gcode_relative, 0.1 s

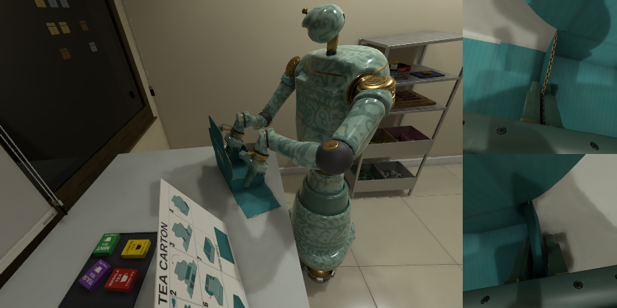R 528 -94 32, 54 0 -84, 5 -100 3, 19. L 496 131 31, 49 3 -87, 4 -100 -1, 3. Base. Camera 673 800 631, -16 -82 -54, -95 27 -13

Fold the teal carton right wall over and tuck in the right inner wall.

T2 G91 G1 X0.0 Y0.0 Z0.0 A0.0 B0.0 C0.0 S3.3
